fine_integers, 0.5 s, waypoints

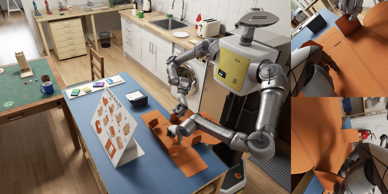R 409 -111 53, 66 1 -75, 0 100 0, 6, tips 17 35 122, 18 67 124, 7 47 80, -11 44 71. L 519 45 17, 1 0 -100, -1 100 0, 55, tips 11 -2 134, 16 -100 135, 7 -47 80, -11 -44 72. Base. Camera 1076 748 992, -37 -72 -59, -89 46 -1
40854,-11115,5342,-27,24150,61,593,1710,3491,12218,1841,6730,12369,668,4676,7957,-1109,4363,7069,51916,4505,1745,-193,31325,-65,5458,1072,-250,13382,1606,-9969,13533,655,-4687,8026,-1107,-4363,7157,0,0,0

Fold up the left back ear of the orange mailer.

41050,-11121,5005,-32,24118,-27,0,1884,4454,12234,1976,5847,12412,662,4705,8014,-1109,4370,7102,51876,4708,278,-156,31393,-2,3992,1174,-1154,13466,1609,-9274,13623,657,-4689,8035,-1106,-4364,7165,-13,30,1
